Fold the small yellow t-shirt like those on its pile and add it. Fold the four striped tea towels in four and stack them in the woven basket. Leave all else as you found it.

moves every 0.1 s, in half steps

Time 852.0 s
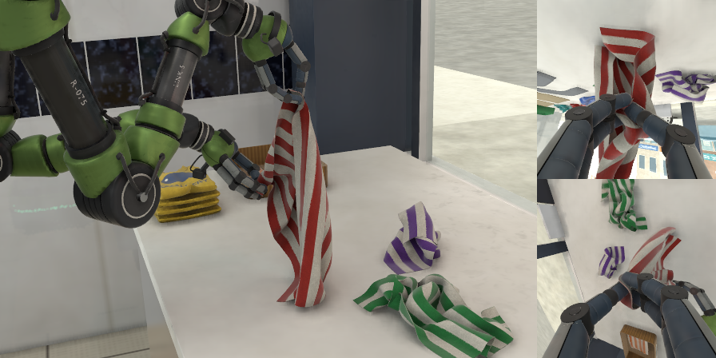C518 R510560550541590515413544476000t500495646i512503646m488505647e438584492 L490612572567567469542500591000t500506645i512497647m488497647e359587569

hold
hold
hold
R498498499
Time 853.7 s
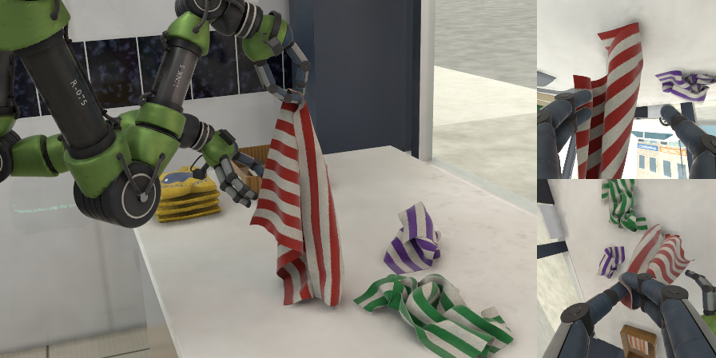C518 R510560549541590515413544476000t500495646i512503646m488505647e438584492 L490612572567567469542500591080t500549646i512452646m488452647e359587569

hold
L496496499
L488490503
L481482505
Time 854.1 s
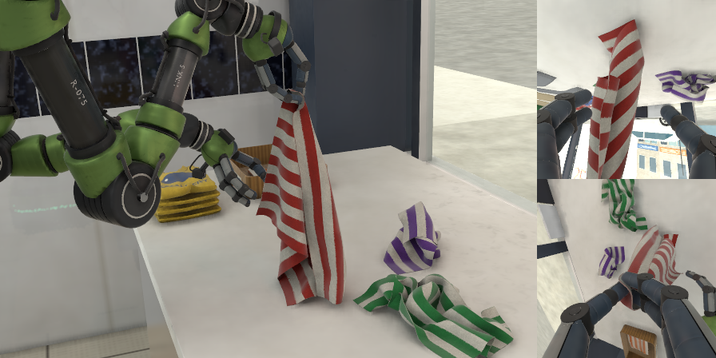C518 R510560549541590515413544476000t500495646i512503646m488505647e438584492 L489611572567567469542500591080t500549646i512452646m488452647e359587569

L476476509
L474472510
L472472510
L476476509
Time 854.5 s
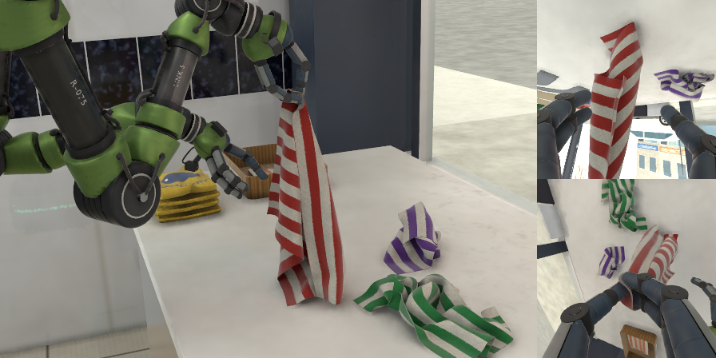C518 R510560549541590515413544476000t500495646i512503646m488505647e438584492 L485607574567567469542500591080t500549646i512452646m488452647e356586568

L483484505
hold
hold
hold
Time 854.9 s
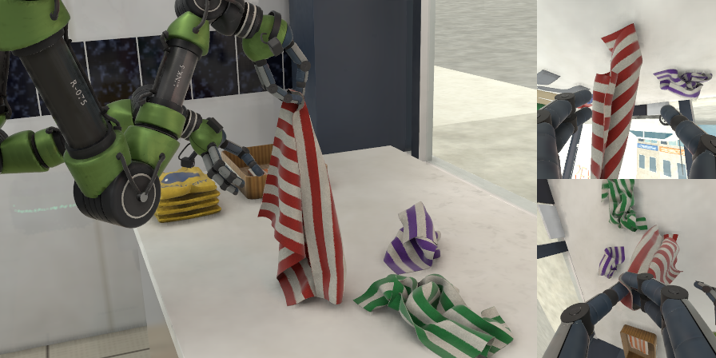C518 R510560549541590515413544476000t500495646i512503646m488505647e438584492 L484606574567567469542500591080t500549646i512452646m488452647e354585567

L498498499
L496500499499500498500
L485506504496498493500
L473514508494496487500
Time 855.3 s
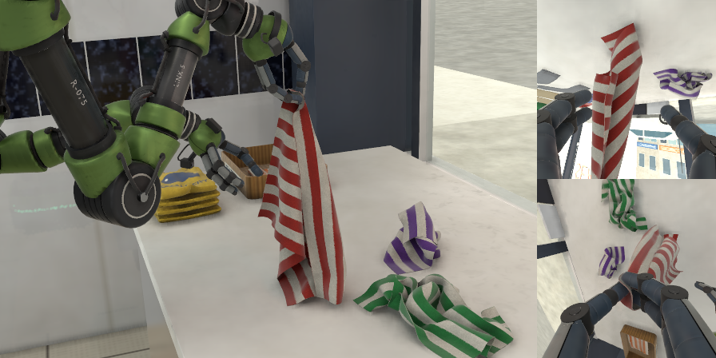C518 R510560549541590515413544476000t500495646i512503646m488505647e438584492 L483607575568566468542500591080t500549646i512452646m488452647e353585567

L464522512493494483500
L460524513493494481500
L460526513493494481500
L460526513493494481500
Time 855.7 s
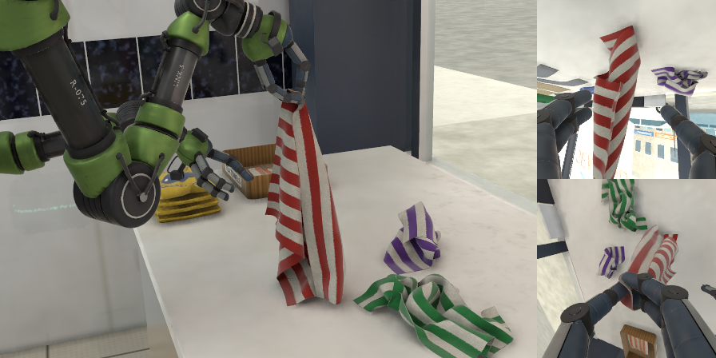C518 R510560549541590515413544476000t500495646i512503646m488505647e438584492 L477610577575558468539500592080t500549646i512452646m488452647e345582564

L460526511492494479500
L460524511492492479500
L460526511492492479500
L462522511493494481500
